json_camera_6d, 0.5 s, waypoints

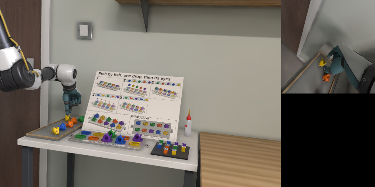R -353 87 1262, -7 99 13, -2 -13 99, 20, tips 15 22 124, 15 72 125, 6 44 74, -10 41 66, -21 39 60. Base. Camera 336, 6 -99 -13
{"arm": {"position": [-0.353, 0.087, 1.262], "rotation": [-0.998, -0.063, -0.027, -0.018, -0.135, 0.991], "gripper": 0.020, "thumb": [0.015, 0.022, 0.124], "index": [0.015, 0.072, 0.125], "middle": [0.006, 0.044, 0.074], "ring": [-0.010, 0.041, 0.066], "little": [-0.021, 0.039, 0.060]}, "base": [0.000, 0.000, 0.000]}

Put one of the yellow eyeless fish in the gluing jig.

{"arm": {"position": [-0.354, 0.116, 1.266], "rotation": [-0.998, -0.063, -0.027, -0.018, -0.134, 0.991], "gripper": 0.020, "thumb": [0.015, 0.022, 0.124], "index": [0.015, 0.071, 0.126], "middle": [0.006, 0.043, 0.074], "ring": [-0.010, 0.041, 0.066], "little": [-0.021, 0.039, 0.059]}, "base": [0.000, 0.000, 0.000]}
